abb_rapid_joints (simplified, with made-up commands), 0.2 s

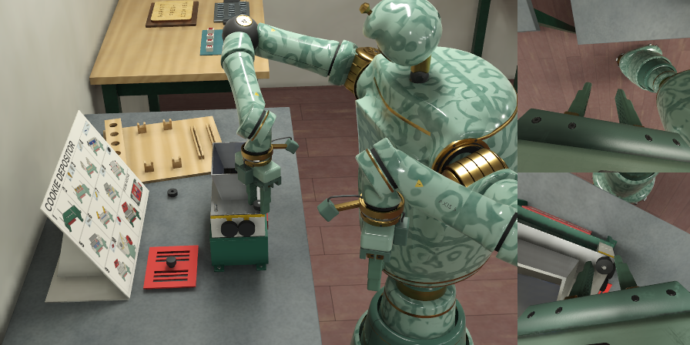R joints 116 32 -112 122 -108 85 -139, 382 -111 166, 0 0 -100, -35 94 0, 36. L joints 169 78 -134 130 163 -129 65, 312 348 327, -1 1 -100, -52 -85 0, 42. Torso joints 326. Base. Camera 733 1142 1125, -23 -80 -56, -96 29 -2
T_ROB_R: MoveAbsJ [115.7,31.8,-112.2,122.4,-107.6,84.8,-138.8], v10, fine, tool0;
T_ROB_R: g_MoveTo 36.4;
T_ROB_L: MoveAbsJ [169.0,77.9,-133.8,130.0,163.5,-129.3,64.9], v10, fine, tool0;
T_ROB_L: g_MoveTo 42.4;
Set_torso [325.7];
Set_base [0.0,0.0,0.0];

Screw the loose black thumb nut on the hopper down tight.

T_ROB_R: MoveAbsJ [115.3,32.2,-111.6,122.5,-108.1,85.5,-132.3], v20, fine, tool0;
T_ROB_R: g_MoveTo 16.4;
T_ROB_L: MoveAbsJ [169.0,77.8,-133.8,130.0,163.5,-129.2,64.8], v10, fine, tool0;
Set_base [-0.1,-0.1,0.0];
